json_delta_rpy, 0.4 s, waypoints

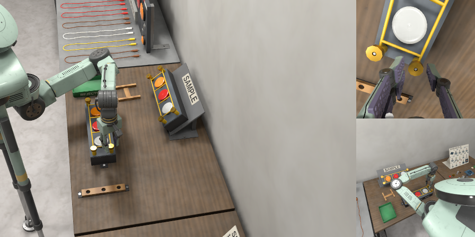R 446 -310 104, 0 0 -100, 100 3 0, 38. Base. Camera -49 -1414 1423, 43 58 -70, 83 -55 6

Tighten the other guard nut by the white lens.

{"arm": {"position": {"x": -8.3, "y": 5.5, "z": 40.0}, "rotation": {"roll": -0.1, "pitch": 0.1, "yaw": -0.2}, "grip": 0.50}, "base": {"forward": 0.0, "left": -0.3, "turn_left": 0.0}}
